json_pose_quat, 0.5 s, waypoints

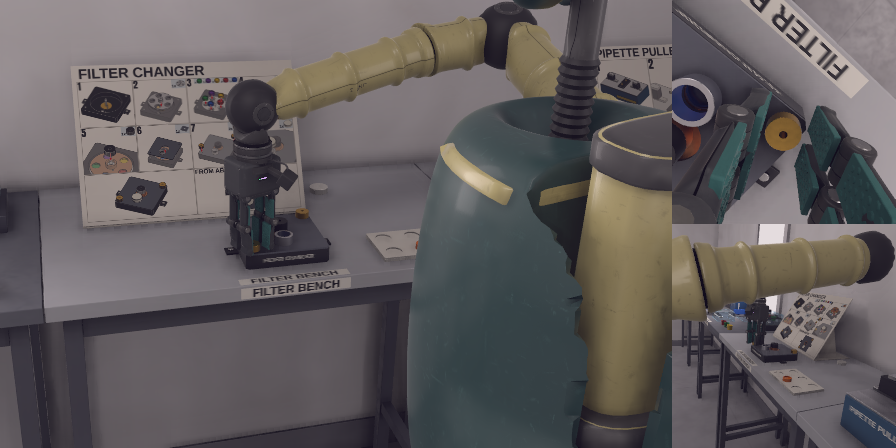R 612 110 53, 1 -1 -100, -15 99 -1, 30. Base. Camera -641 756 717, 76 -50 -41, -53 -85 4
{"arm": {"position": [0.612, 0.110, 0.053], "rotation": [0.003, -0.076, 0.997, -0.003], "gripper": 0.030}, "base": [0.000, 0.000, 0.000]}

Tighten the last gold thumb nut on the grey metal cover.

{"arm": {"rotation": [0.001, 0.178, 0.984, -0.003], "gripper": 0.019}}
